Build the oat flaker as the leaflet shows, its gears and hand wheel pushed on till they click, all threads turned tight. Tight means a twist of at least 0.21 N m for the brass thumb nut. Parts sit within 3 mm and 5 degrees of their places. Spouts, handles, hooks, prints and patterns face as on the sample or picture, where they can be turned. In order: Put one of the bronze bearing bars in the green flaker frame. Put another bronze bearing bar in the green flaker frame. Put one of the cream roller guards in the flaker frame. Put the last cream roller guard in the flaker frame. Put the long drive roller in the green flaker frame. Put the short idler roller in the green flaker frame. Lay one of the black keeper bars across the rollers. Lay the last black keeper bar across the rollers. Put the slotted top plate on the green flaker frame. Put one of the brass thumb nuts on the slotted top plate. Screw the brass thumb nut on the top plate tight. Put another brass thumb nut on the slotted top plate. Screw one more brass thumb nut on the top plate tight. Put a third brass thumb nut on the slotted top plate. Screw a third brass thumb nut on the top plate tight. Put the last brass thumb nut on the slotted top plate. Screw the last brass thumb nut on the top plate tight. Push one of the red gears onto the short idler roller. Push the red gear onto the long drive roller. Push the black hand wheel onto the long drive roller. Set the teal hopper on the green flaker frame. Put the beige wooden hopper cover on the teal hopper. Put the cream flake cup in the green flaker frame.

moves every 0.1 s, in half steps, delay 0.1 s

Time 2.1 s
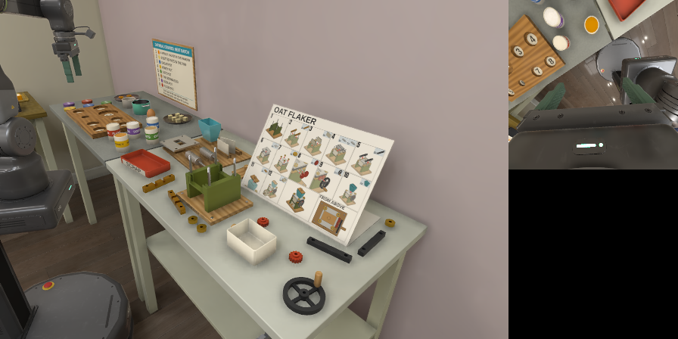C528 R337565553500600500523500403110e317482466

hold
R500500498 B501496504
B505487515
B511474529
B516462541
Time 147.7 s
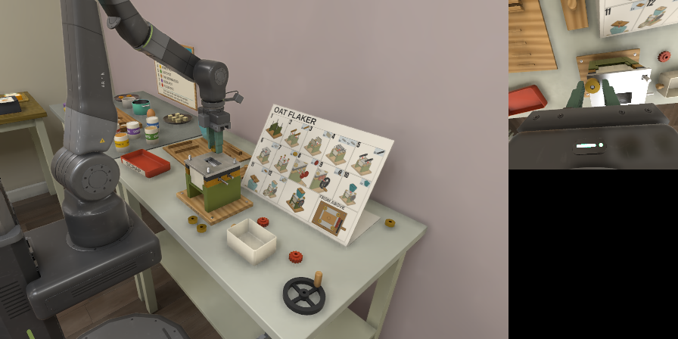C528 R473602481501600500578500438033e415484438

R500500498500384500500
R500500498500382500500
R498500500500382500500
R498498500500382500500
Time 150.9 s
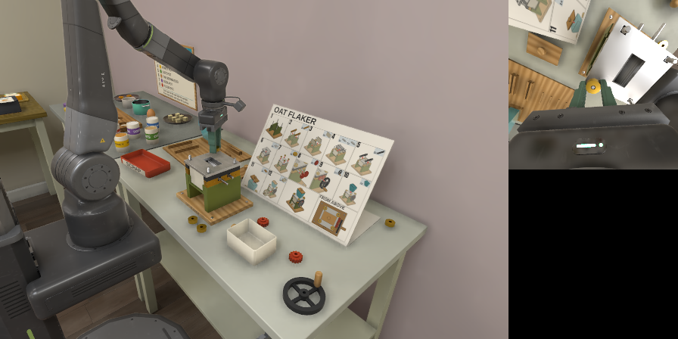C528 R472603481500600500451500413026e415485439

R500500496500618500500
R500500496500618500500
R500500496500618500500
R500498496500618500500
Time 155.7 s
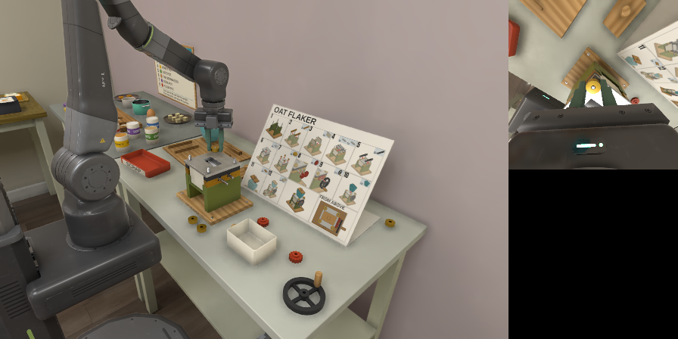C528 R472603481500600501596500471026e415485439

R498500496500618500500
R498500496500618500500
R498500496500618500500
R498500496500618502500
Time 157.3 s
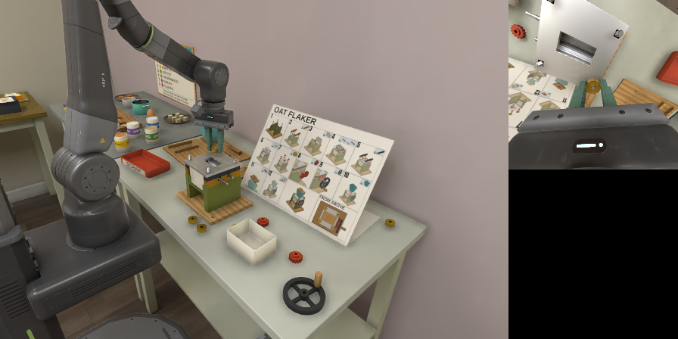C528 R472603481500600500402500521034e415485439

R500500498500382500500
R498498500500382500500
R498498500500384500500
R500500500500384500500
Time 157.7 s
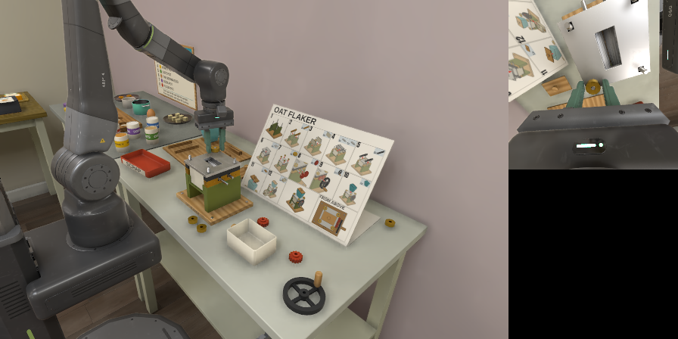C528 R472603481500600500422500438033e415485439

R500500498500382500500
R500500498500382500500
R500498500500382500500
R498498500500384500500
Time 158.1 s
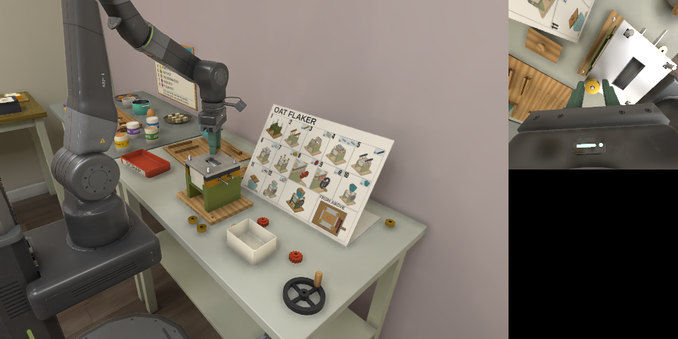C528 R473603481500600500500500400033e415485439

R498500500500384500500
R500500500500382500500
R500500500500382500500
R500500498500384500500
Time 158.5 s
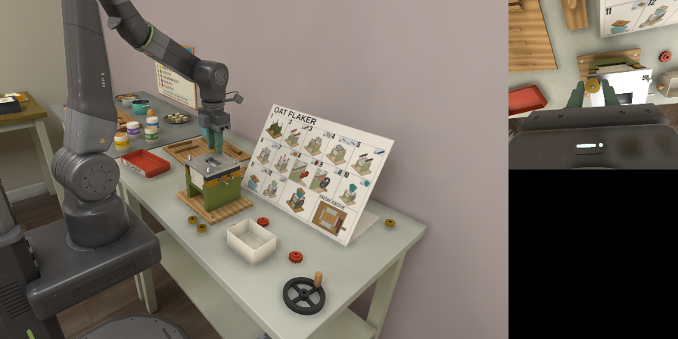C528 R473603481500600500578500438033e415485439

R498498498500384500500
R498498500500382500500
R500500500500382500500
R500500498500382498500
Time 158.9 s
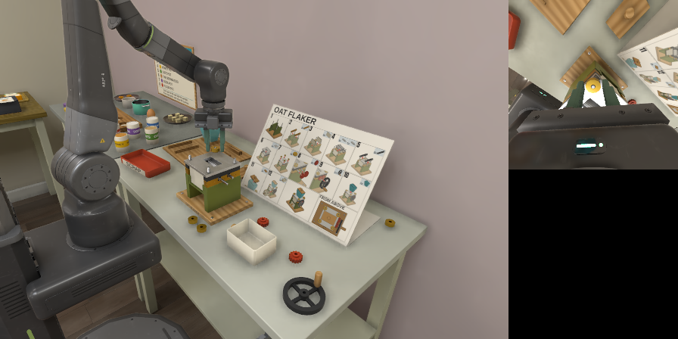C528 R472603481500600500597500522033e416485439

R498498498500384498500
R498498500500384500500
R500500500500382500500
R500500498500382500500
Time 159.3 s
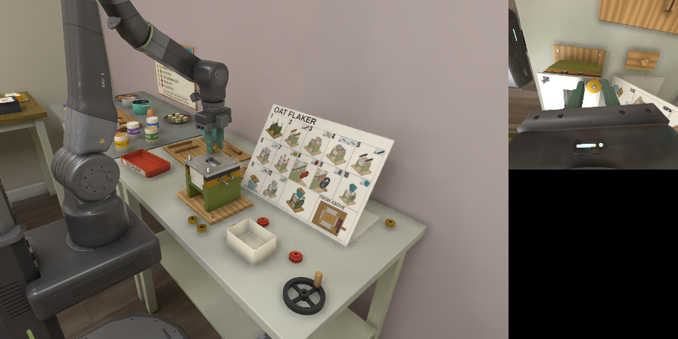C528 R472603481500600500544500590033e415485439

R498500498500384500500
R498500500500384500500
R500500500500398500488
R500498500500482500500
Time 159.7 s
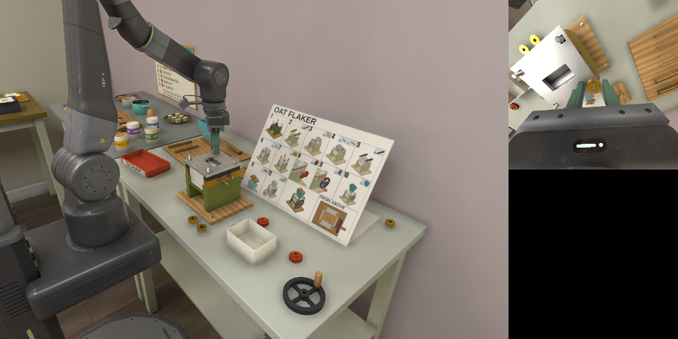C528 R472603481500600500458500591033e416485439

R500498498500572500500
R498500498500610500500
R500500498500616500500
R500500498500618500500
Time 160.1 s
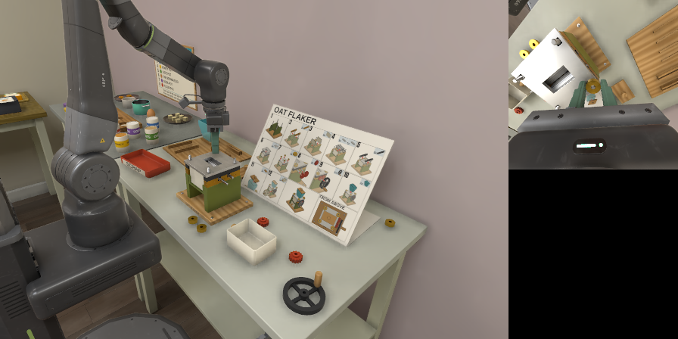C528 R472603481500600500507500600027e415485439

R500500498500618500500
R500500496500616500490
R500500496500616500500
R500500496500618500500
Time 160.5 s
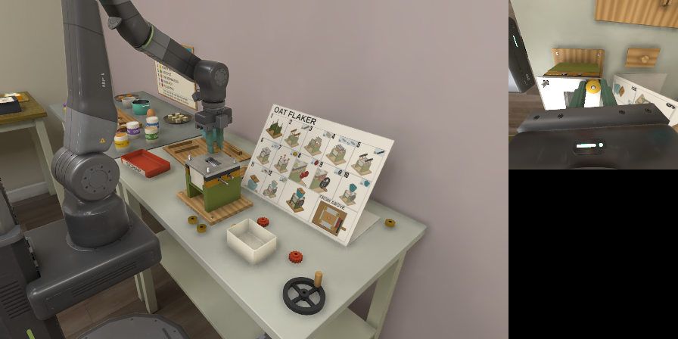C528 R472603481500600501582500557027e415485439

R500500496500618500500
R500500496500618500500
R500500496500616500500
R500500496500616500500
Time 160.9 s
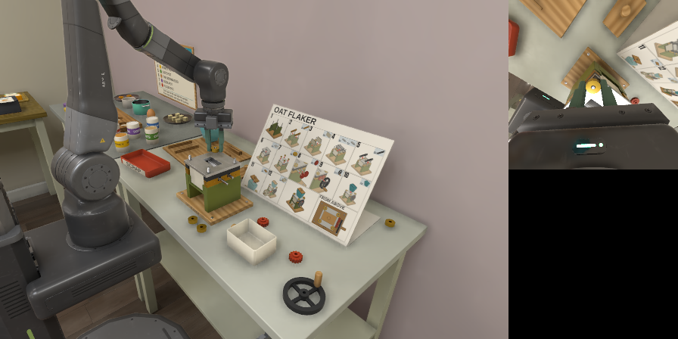C528 R472603481500600500596500471027e415485439

R500500496500618500500
R498500496500618500500
R498500496500618500500
R498500496500618500500
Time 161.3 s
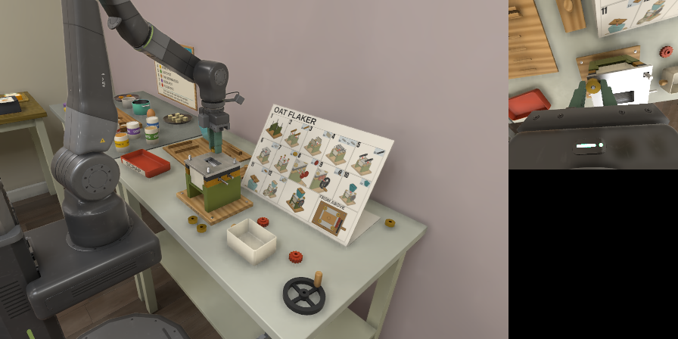C528 R472603481501600500537500407027e415485439

R498500496500616500500
R498500496500616500500
R498500496500618500500
R500500496500618500500
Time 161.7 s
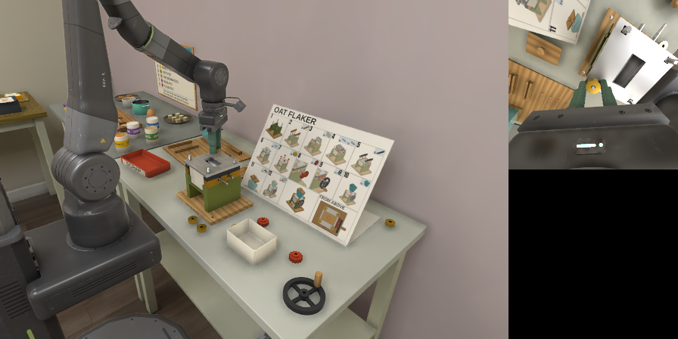C528 R472603481500600499451500413027e415485439

R500498496500618500500
R498498498500618500500
R498498498500618500500
R498498498500616500500
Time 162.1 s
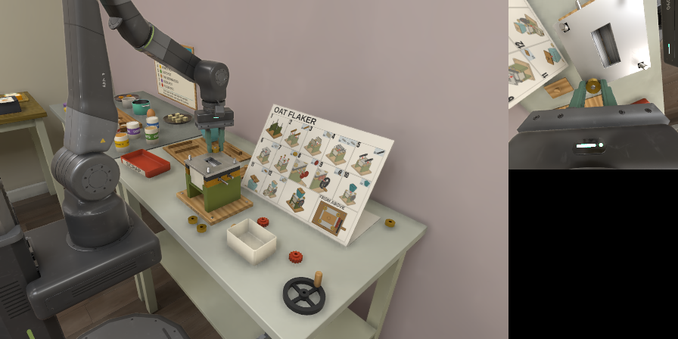C528 R472603481500600499401500485027e416485439

R500498498500608500500
R500498498500568500500
R500498498500524500500
hold
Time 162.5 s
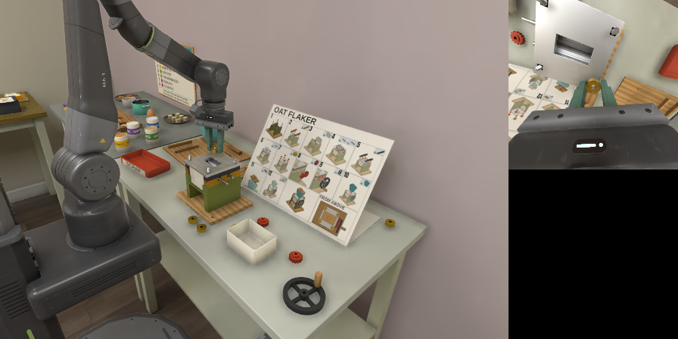C528 R472603481499600500411500546027e416485439

hold
R500498498500452500510
R500498498500404500507
R500498498500388500500
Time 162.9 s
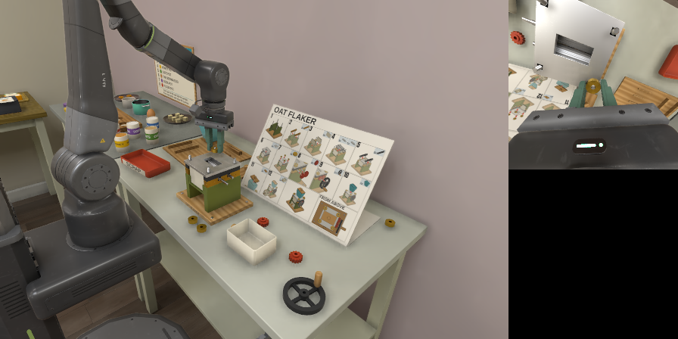C528 R472603481499600500403500523027e416485439

R500498498500388500500
R500498498500388500500
R498500498500388500500
R498500498500388500500
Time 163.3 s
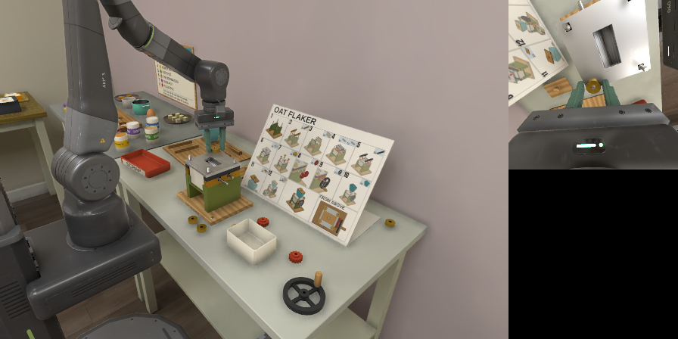C528 R473603481500600499419500442034e415485439

R500500498500388500500
R500500500500388500500
R498500500500388500500
R498498500500388500500
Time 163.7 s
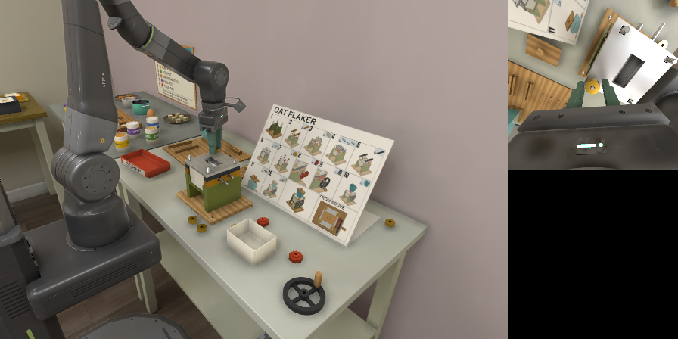C528 R473603481500600500491500400034e415485439

R500498498500388500500
R500500498500388500500
R500500500500388500500
R498500500500388500500
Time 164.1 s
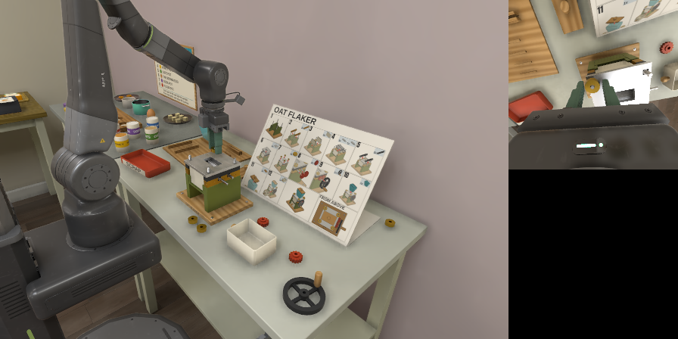C528 R472603481500600500570500428034e415485439

R498500500500388500500
R500498498500388500500
R500498498500388500500
R500500500500388500500
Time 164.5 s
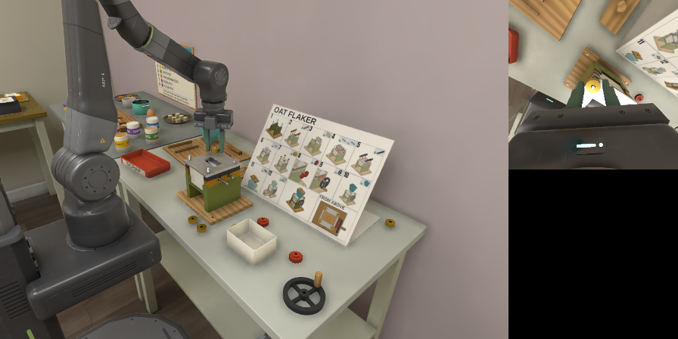C528 R473603481500600500600500506034e415485439

R498500500500388500500
R498498500500388500500
R498498500500388498500
R500500498500388498500
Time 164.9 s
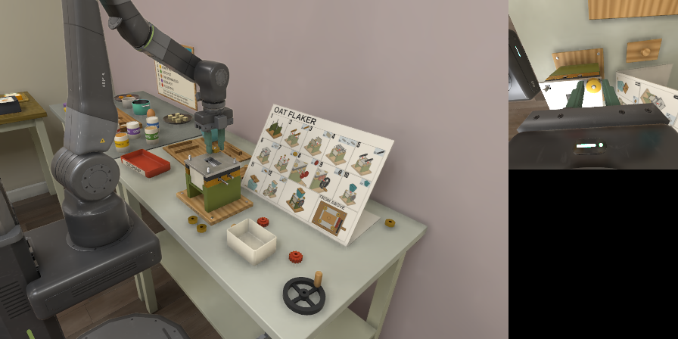C528 R472603481500600500561500579034e415485439

R500500498500404500487
R500500500500484500500
R500500500500570500500
R498498498500606500500
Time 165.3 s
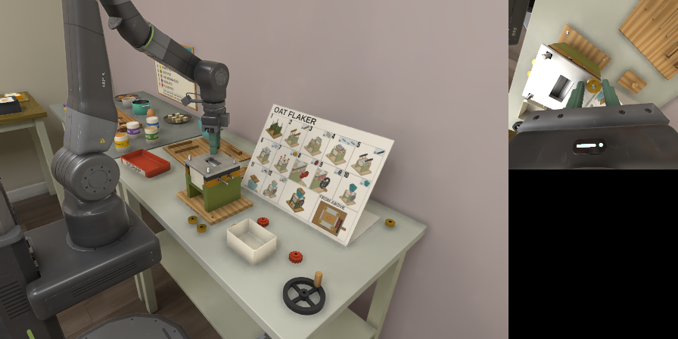C528 R473603481500600500530500595034e415485439

R498498498500604500500
R498498498500566500500
R498498498500524500500
hold
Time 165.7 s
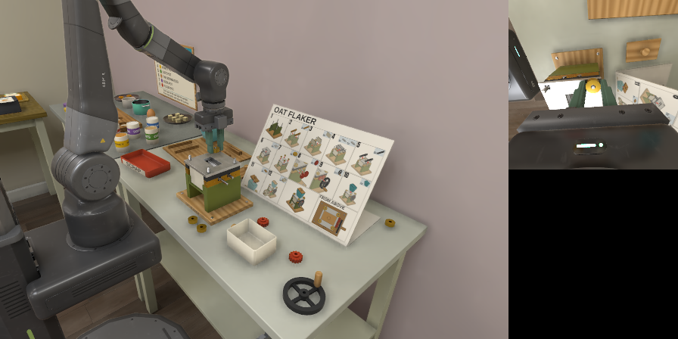C528 R473603481500600500579500561027e415485439

R498498498500500500490
hold
hold
R498498498500526500500
R498498498500554500500
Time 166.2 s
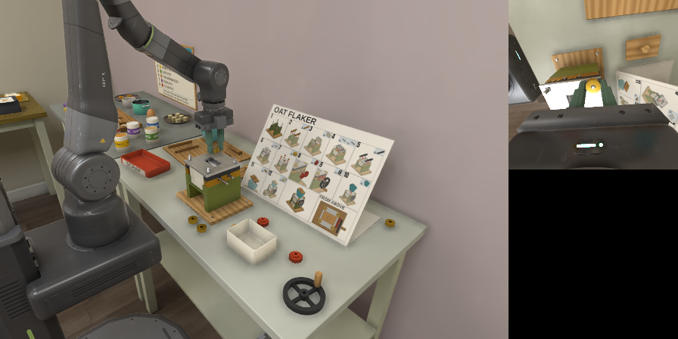C528 R473603481500600500584500554027e415485439

R498498498500564500500
R498498498500566500500
R498498498500566500500
R500498498500562500500
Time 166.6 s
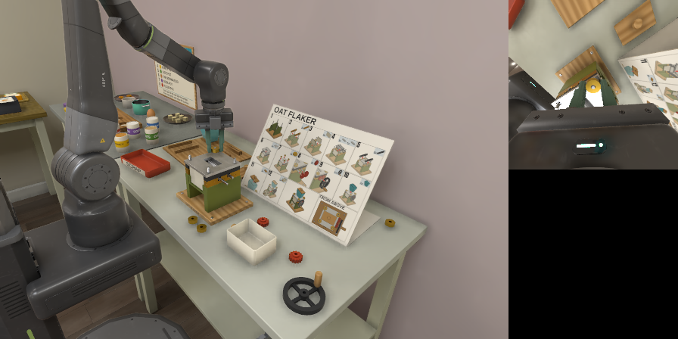C528 R472603481500600500600500508027e415485439

R498500498500492500500
hold
hold
hold
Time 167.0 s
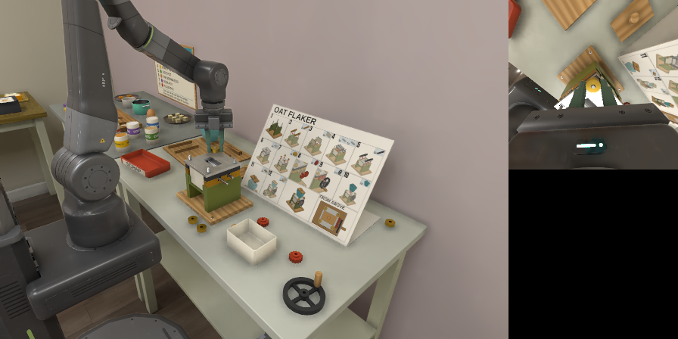C528 R472603481500600500599500511027e415485439

hold
R498500500500520500500
R498500500500542500500
R500500500500552500500
R500498500500550500500
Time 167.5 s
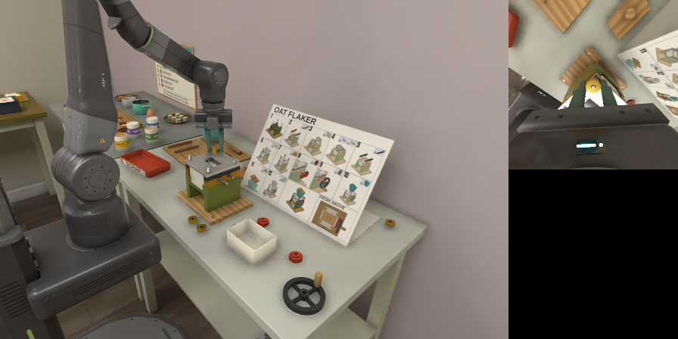C528 R472603481500600500600500492027e415485439

R500498500500530500500
R500498498500510500500
hold
hold
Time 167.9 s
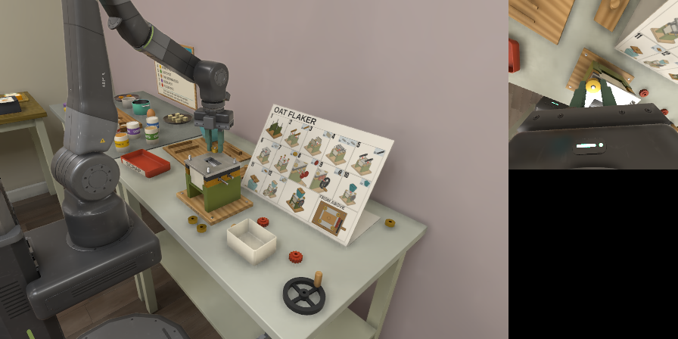C528 R472603481500600500596500473026e415485439

R500498498500522500500
R500498498500544500500
R500498500500550498500
R500498500500550498500
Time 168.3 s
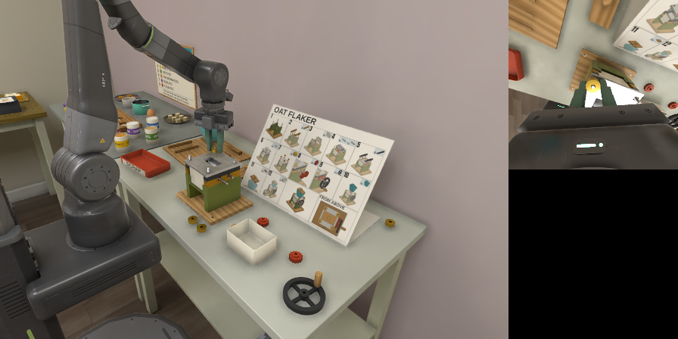C528 R472603481500600500589500454026e415485439

R500498500502532500500
R500498498502514500500
hold
hold
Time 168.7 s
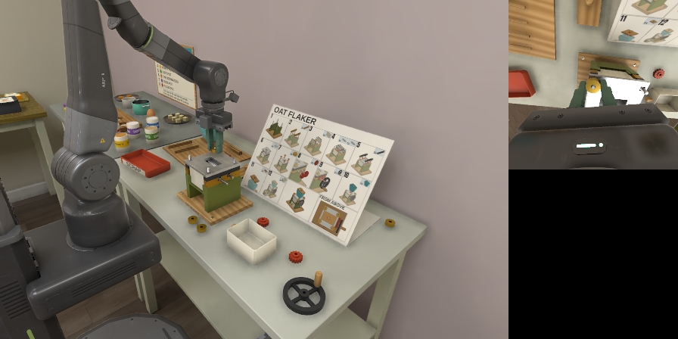C528 R472603481500600500579500439026e415485439

R500500498500524500500
R500500498500546500500
R500500498500554500500
R502500498500550500500
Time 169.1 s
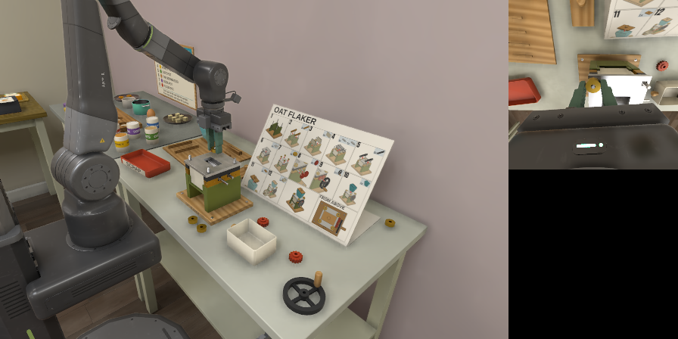C528 R472603481500600500565500424027e415485439

R502500498500532500500
hold
hold
R500500498500500500500
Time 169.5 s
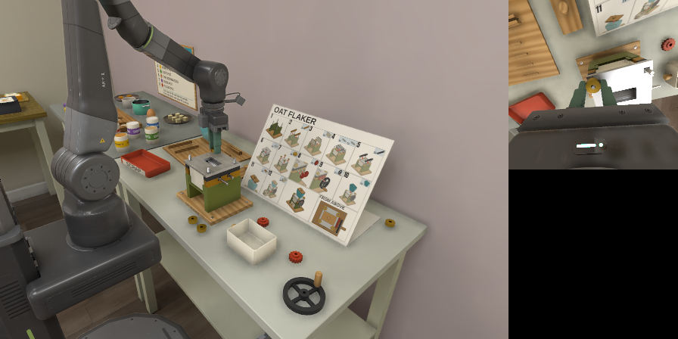C528 R472603481500600500549500413027e415485439

hold
hold
hold
R500500498500500500510
R500500498500500500509
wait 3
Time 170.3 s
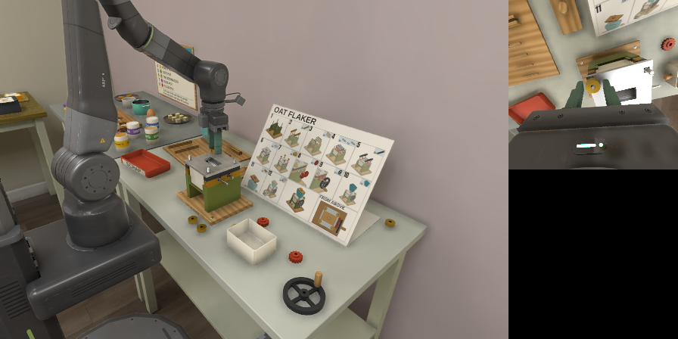C528 R472603481500600500549500413036e415485439

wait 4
R500486500
R502474498
R509470489
R521474479502498498510
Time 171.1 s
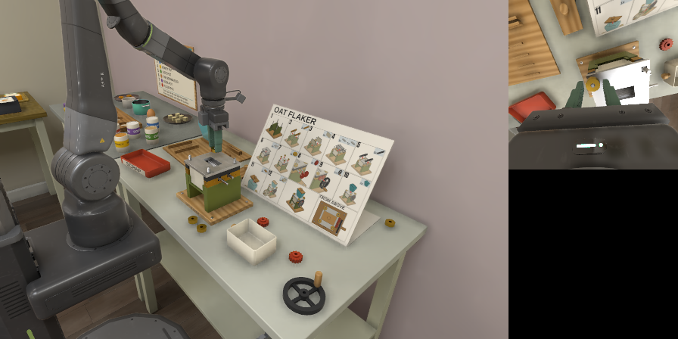C528 R473600481500600500549500413036e414484437

R544480463504496498500
R565486448506494496500
R578490439508490495500
R582492435510488495500
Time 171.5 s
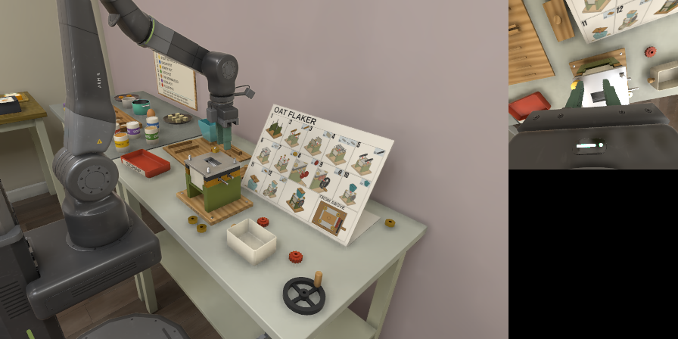C528 R484596472502600505553503415042e416484434

R586494435512488493500
R588496435514486493500
R588498437515486491500
R588498437515484489500
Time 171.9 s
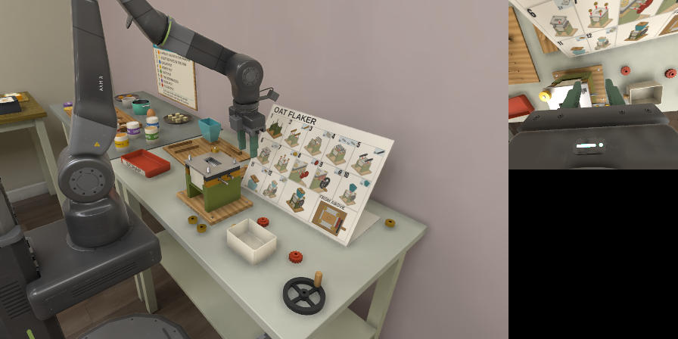C528 R504595457505599516561509422046e426486432

R588498439515484489500
R588500441515484489500
R590502441515484487500
R590502443517484487500
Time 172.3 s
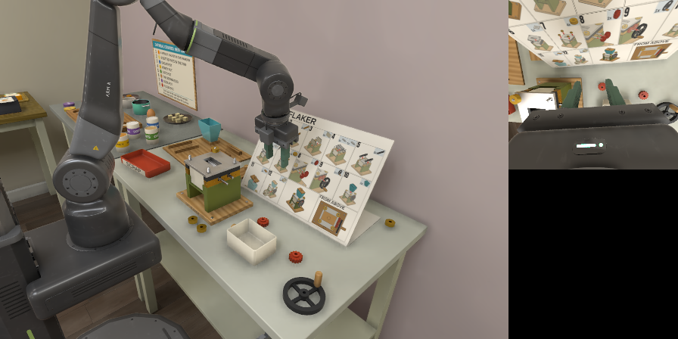C528 R524595444511595528571513431046e440490428

R590502443517482487500
R590504445515482485500
R591506447515484485500
R591508449515486485500
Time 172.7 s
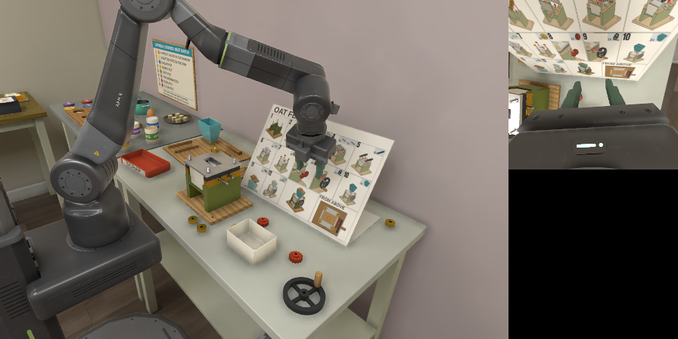C528 R544596431515590542581513443046e457498420

R591512449515486483500
R591514451515486483500
R593520456515488485500
R595524462513490485500
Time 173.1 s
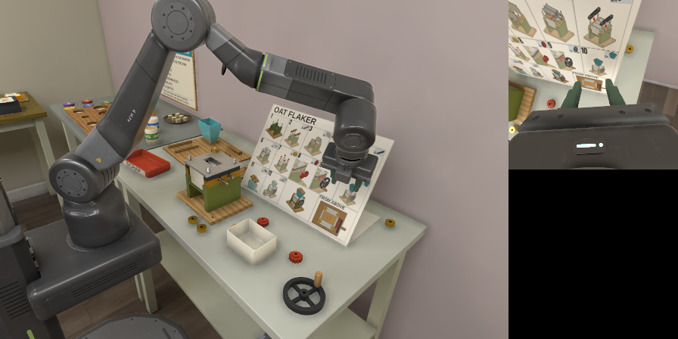C528 R565599420520582554588509454046e475512411

R594532470511490485500
R591538480511490487500
R586552497511492487500
R575562517509494489500
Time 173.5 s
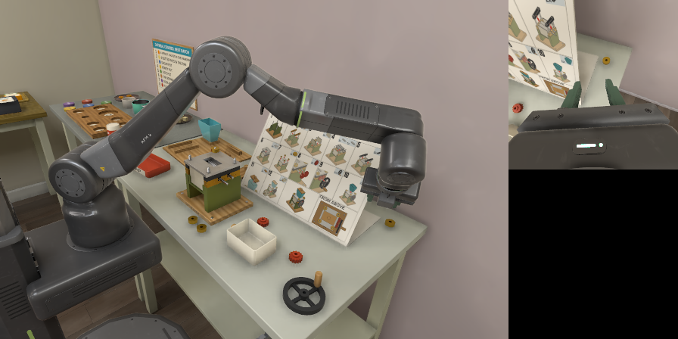C528 R587607414523575562592504462046e491533405

R554564539506496492500
R537564556504498494500
R524560560
R519556555500500498500
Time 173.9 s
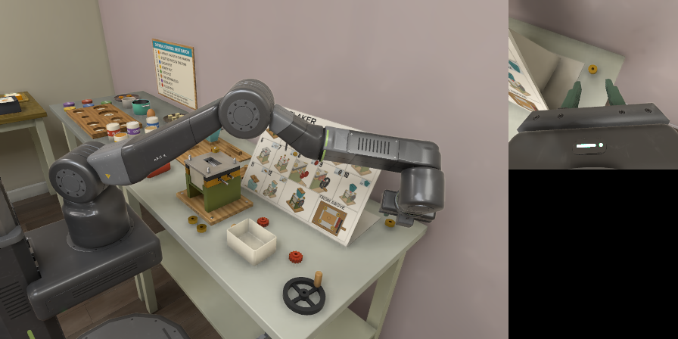C528 R598622423524571566594501465046e499548408

R512540541
R506526526
R501508512
hold
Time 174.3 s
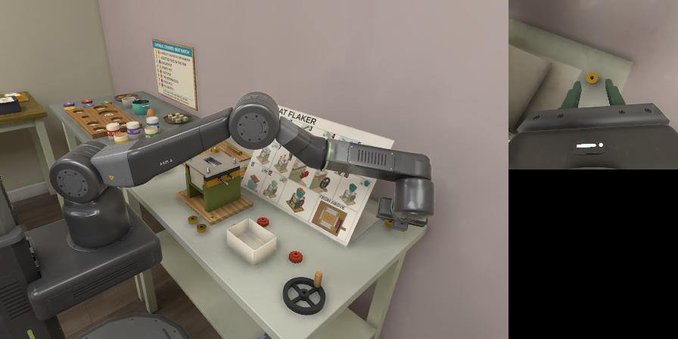C528 R601631431524571566594500465046e502553412

hold
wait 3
R496498502
hold
hold
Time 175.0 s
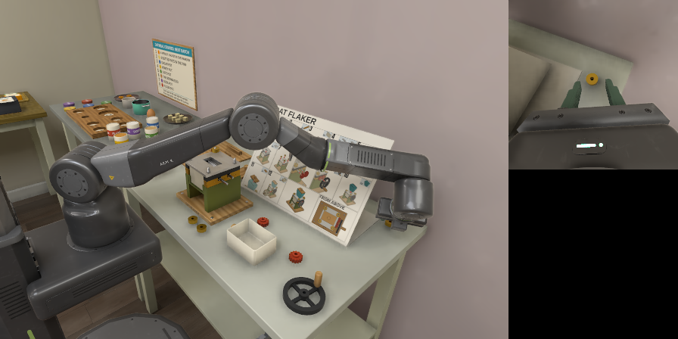C528 R601630431525571566594500465046e501552412

hold
R497506510
R501514518
R503522524
R505522524
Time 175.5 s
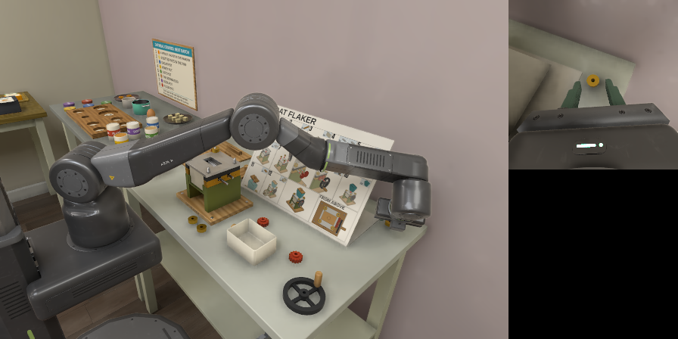C528 R602633434525571566594500465046e502555414

R505518520
R503512514
R500506508
hold
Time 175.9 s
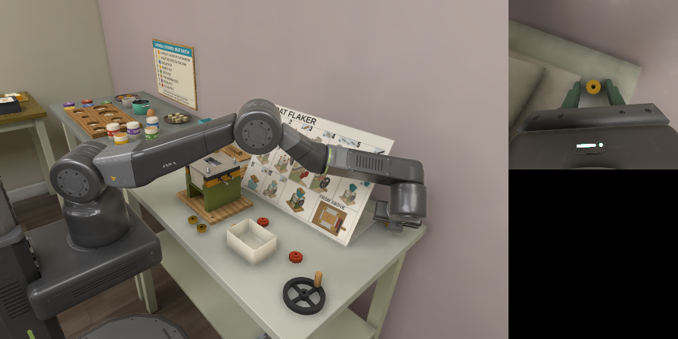C528 R603637438525571566594500465046e503557415

hold
R496496500500500500460
R498498500500500500460
R498498500500500500460
hold
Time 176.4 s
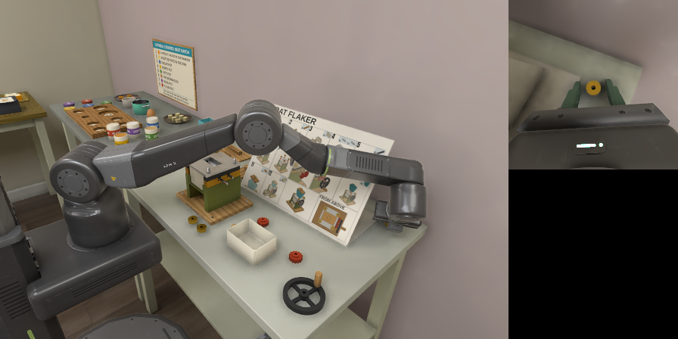C528 R603637438524571566594500465046e503558415

hold
R496496500500500498473
hold
hold
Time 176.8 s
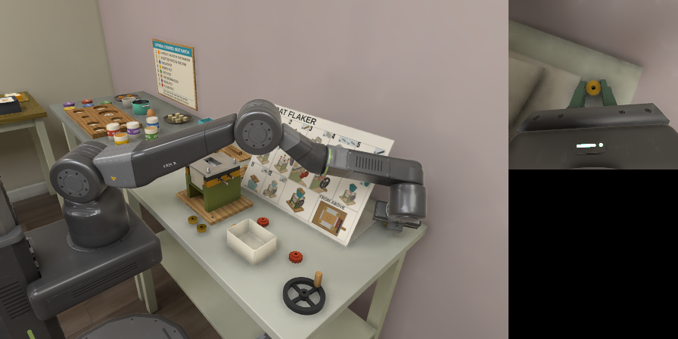C528 R603637438525571566594500465026e503557415

R498498500
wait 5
R494490494
R491480483
R489472475
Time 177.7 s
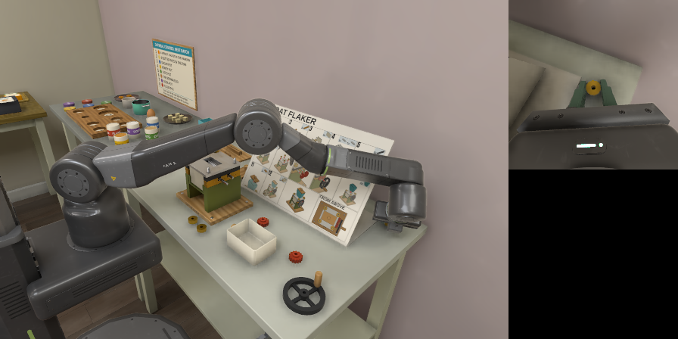C528 R602636437525571566594500465026e503555414

R488468473
R486466471
R486466471
R488466471
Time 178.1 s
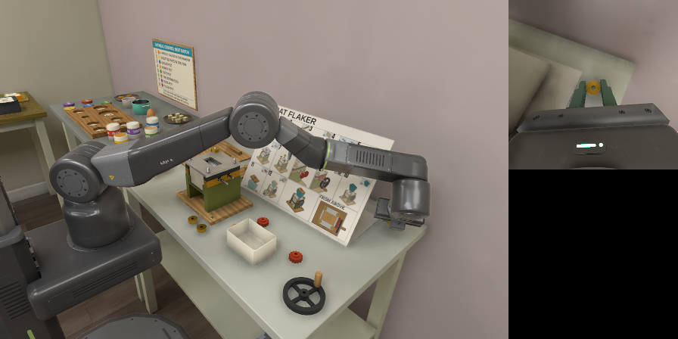C528 R600630430525571566594500465026e500550411

R486466471
R486466471
R486464471
R484464471
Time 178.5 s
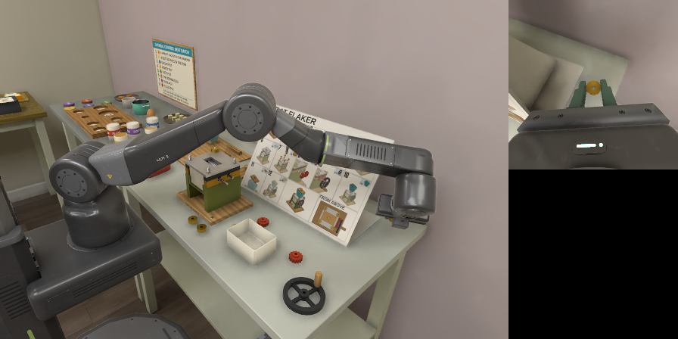C528 R598623424525571566594500465026e498545408

R480460471
R460450469
R438440472
R417440483
